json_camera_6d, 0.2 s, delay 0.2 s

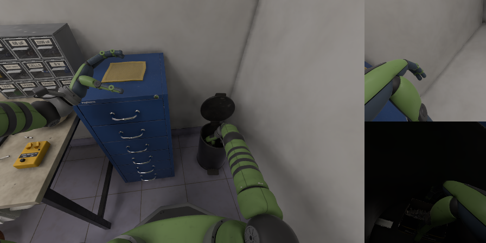R 237 217 1251, 14 73 67, -97 -3 22, 71, tips 15 3 147, 23 88 144, 6 89 145. L -200 -157 484, 99 -13 7, 15 94 -31, 118, tips 15 27 141, 23 -110 144, 6 -110 144. Camera 1229, 0 -68 -73
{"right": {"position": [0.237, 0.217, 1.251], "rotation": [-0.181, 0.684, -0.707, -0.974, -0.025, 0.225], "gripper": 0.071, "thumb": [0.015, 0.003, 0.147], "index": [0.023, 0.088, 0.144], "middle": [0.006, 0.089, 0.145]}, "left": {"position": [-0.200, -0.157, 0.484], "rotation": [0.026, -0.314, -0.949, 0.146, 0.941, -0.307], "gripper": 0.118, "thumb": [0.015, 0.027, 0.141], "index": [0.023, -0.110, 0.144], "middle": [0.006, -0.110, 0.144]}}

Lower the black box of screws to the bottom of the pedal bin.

{"right": {"position": [0.237, 0.247, 1.284], "rotation": [-0.181, 0.685, -0.706, -0.974, -0.026, 0.225], "gripper": 0.056, "thumb": [0.016, 0.025, 0.149], "index": [0.022, 0.067, 0.142], "middle": [0.005, 0.076, 0.142]}, "left": {"position": [-0.200, -0.127, 0.517], "rotation": [0.027, -0.312, -0.950, 0.145, 0.941, -0.305], "gripper": 0.118, "thumb": [0.015, 0.027, 0.141], "index": [0.023, -0.110, 0.144], "middle": [0.006, -0.110, 0.144]}}
